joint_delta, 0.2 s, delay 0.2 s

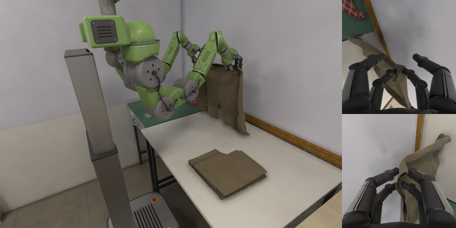R joints -17 19 68 49 26 -109 -133, 711 -49 439, 73 6 -68, -68 2 -74, 0, tips 19 -5 145, 18 10 146, -18 10 145, -18 -5 143. L joints 16 26 54 61 160 121 -64, 710 281 440, 71 -17 -69, 65 -23 73, 59, tips 18 37 146, 18 -37 147, -18 -3 146, -18 11 148. Torso joints 759. Base. Camera -119 -820 684, 39 81 -44, 89 -46 -6

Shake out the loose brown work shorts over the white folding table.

R478263587645522459543500t500523486i500465477m500467479r500529481 L531307575616468595428499i500500500m500536473r500459471 B500500500
